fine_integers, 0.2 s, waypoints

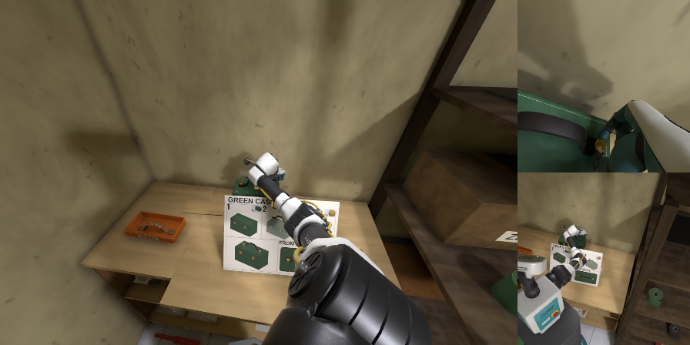R 412 -710 945, -1 -1 -100, 20 -98 0, 13, tips 14 27 124, 15 65 125, 7 45 64, -10 41 57, -22 42 52. Base. Head -54 37. Camera 42 -78 1568, 46 -65 -60, -81 -58 0
41225,-70957,94476,31204,3141,-181,1273,1354,2701,12393,1549,6468,12487,665,4480,6363,-986,4124,5665,-2184,4174,5152,0,0,0,-9510,6406

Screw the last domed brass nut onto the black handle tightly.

41140,-70861,94562,29682,10220,-38,1343,1442,2653,12397,1549,6646,12486,665,4180,6963,-988,4049,6232,-2184,4074,5452,-7,9,-2,-9506,6407
